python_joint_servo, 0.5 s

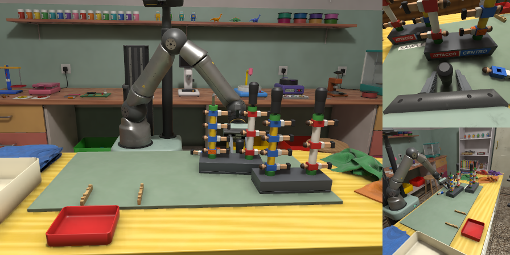R joints -49 32 25 113 -85 66 -43, 383 420 27, 81 -9 -57, -11 -99 0, 46. Torso joints 321. Base. Camera 1364 186 393, -96 6 -27, 6 100 1
arm.servo_j([-0.859, 0.565, 0.444, 1.978, -1.483, 1.148, -0.753])
arm.gripper.move(0.046)
torso.move(0.321)
base.move(0.000, 0.000, 0.000)

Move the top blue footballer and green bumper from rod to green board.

arm.servo_j([-0.840, 0.455, 0.476, 1.957, -1.386, 1.163, -0.888])
arm.gripper.move(0.083)
